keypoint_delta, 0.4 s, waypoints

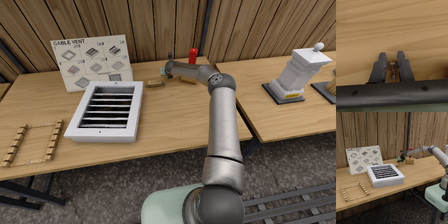R 0 663 873, -10 71 70, 99 0 14, 18. Base. Camera 696, 0 78 62, 100 0 0

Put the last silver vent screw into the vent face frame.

R500517503 B500500500
